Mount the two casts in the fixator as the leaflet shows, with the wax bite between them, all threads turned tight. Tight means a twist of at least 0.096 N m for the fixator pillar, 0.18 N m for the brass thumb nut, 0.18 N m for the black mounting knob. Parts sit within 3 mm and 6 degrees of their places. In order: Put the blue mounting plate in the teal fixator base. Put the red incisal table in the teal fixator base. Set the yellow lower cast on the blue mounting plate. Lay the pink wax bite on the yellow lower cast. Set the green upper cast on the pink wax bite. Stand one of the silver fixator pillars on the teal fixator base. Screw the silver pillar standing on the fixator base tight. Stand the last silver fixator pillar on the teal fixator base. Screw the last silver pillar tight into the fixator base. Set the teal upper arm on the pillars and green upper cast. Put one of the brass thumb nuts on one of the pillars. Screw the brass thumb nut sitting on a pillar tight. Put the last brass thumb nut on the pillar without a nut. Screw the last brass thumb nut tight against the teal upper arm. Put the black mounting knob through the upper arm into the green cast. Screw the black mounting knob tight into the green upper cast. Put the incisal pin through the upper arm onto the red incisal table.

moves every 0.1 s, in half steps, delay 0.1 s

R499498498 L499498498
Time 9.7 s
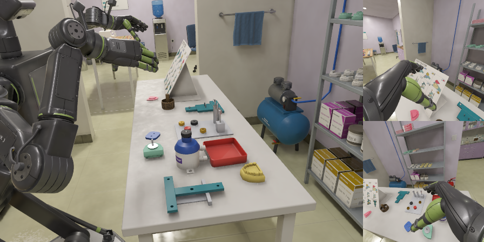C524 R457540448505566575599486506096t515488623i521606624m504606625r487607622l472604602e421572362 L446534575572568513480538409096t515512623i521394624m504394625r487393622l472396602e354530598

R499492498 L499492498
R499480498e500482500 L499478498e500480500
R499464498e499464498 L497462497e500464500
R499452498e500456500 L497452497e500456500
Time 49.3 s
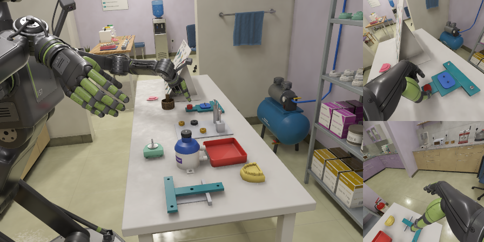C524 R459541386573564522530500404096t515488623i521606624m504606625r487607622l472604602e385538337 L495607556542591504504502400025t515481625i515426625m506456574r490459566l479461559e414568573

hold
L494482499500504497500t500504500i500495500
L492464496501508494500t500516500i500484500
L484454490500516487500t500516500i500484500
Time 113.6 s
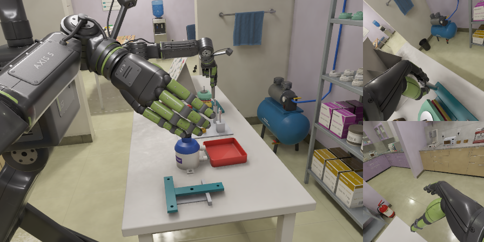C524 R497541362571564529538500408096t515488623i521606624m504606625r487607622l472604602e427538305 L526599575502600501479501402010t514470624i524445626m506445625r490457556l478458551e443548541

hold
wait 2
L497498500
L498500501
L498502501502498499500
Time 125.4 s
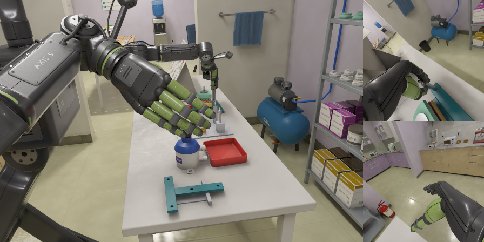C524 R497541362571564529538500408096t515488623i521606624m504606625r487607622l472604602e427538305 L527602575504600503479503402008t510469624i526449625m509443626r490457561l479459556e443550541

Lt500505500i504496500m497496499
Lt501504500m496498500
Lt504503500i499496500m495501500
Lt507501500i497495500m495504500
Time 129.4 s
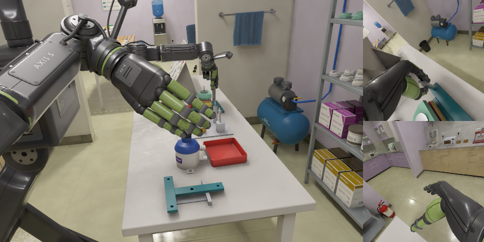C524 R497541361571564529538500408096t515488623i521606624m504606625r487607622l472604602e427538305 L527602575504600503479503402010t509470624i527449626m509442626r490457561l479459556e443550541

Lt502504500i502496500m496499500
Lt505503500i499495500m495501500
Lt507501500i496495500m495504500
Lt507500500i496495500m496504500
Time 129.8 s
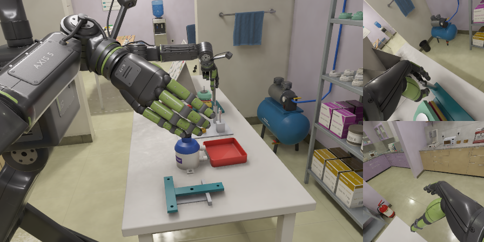C524 R497541362571564529538500408096t515488623i521606624m504606625r487607622l472604602e427538305 L527602575504600503479503402017t513475624i529444625m504441625r490457561l479459556e443550541

Lt504496500i496500500m499505500
Lt501489498i496506498m502507498
Lt499483497i496512497m504510497
Lt495484496i497513496m503506498
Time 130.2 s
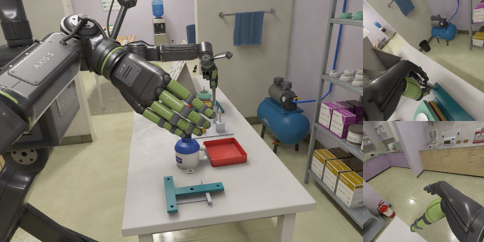C524 R497541362571564529538500408096t515488623i521606624m504606625r487607622l472604602e427538305 L527602575504600503479503402010t518470624i523444625m503448624r490457561l479459556e443550541

Lm502504499
Lm501503498
Lt497484496m501503498
Lt497484495i499512496m502504497
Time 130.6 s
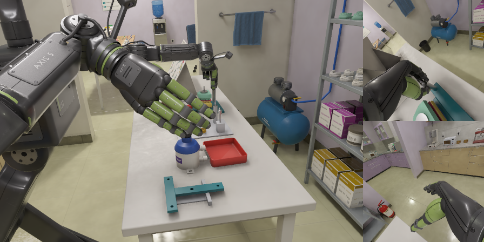C524 R497541362571564529538500408096t515488623i521606624m504606625r487607622l472604602e427538305 L527602575504600503479503402009t515470624i523445625m505447626r490457561l479459556e443550541

Lt498483495
Lt498483495i498512496m502505497
Li497512496m501505497
hold
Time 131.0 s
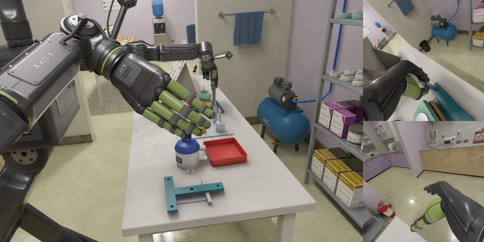C524 R497541362571564529538500408096t515488623i521606624m504606625r487607622l472604602e427538305 L527602575504600503479503402009t512470624i525447625m509444626r490457561l479459556e443550541

Lt499500500i501501500m500500499
Lt500502500i503499500m498498499
Lt500504500i504497500m497497499
Lt501504500i503497500m497498500
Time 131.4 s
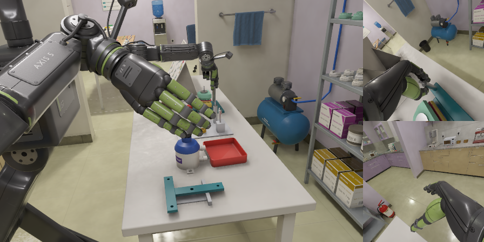C524 R497541361571564529538500408096t515488623i521606624m504606625r487607622l472604602e427538305 L527602575504600503479503402012t510471624i528448625m508441625r490457561l479459556e443550541

Lt503503500i500496500m496500500
Lt506502500i497495500m495503500
Lt507500500i496495500m495505500
Lt505498500i496497500
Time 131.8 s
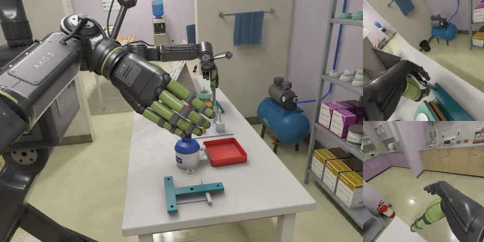C524 R497541362571564529538500408096t515488623i521606624m504606625r487607622l472604602e427538305 L527602575504600503479503402017t515475624i528443625m503442625r490457561l479459556e443550541

Lt502492499i496503499m501506499
Lt500485497i496510498m503508497
Lt499482496i496512497m504510497
Lt496485496i497512496m503504498
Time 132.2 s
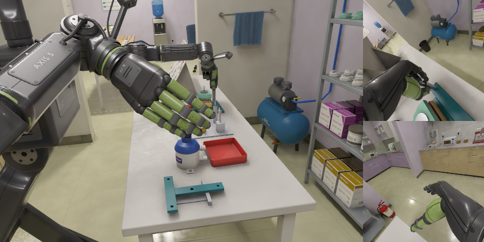C524 R497541362571564529538500408096t515488623i521606624m504606625r487607622l472604602e427538305 L527602575504600503479503402009t517470624i523444625m503448624r490457561l479459556e443550541

Li498512496m502503499
Li499512496
Lt496484495m501503498
Li499512496
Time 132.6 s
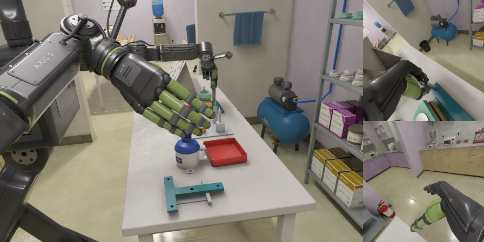C524 R497541362571564529538500408096t515488623i521606624m504606625r487607622l472604602e427538305 L527602575504600503479503402009t516470625i523445626m505447626r490457561l479459556e443550541

Lt497483495i499512496m502504497
Li498512496
Li497512496m501505497
Lt501483495m500505497
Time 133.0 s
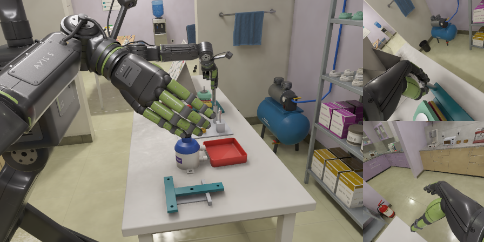C524 R497541362571564529538500408096t515488623i521606624m504606625r487607622l472604602e427538305 L527602575504600503479503402009t511469624i525448626m508444626r490457561l479459556e443550541

Lt500501500i502500500m500498500
Lt499504500i504498500m498496500
Lt500504500i504497500
Lt502503500i502497500m496499500
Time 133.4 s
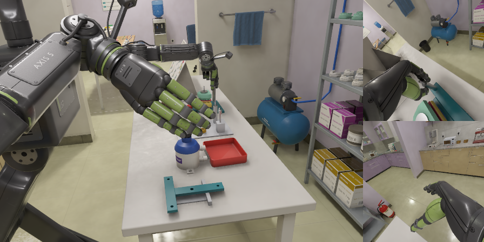C524 R497541361571564529538500408096t515488623i521606624m504606625r487607622l472604602e427538305 L527602575504600503479503402013t510472624i529447626m508441626r490457561l479459556e443550541

Lt505502500i499495500m495502500
Lt507501500i496495500m495504500
Lt506501500i496495500m496504500
Lt503495499i496501499m499505499
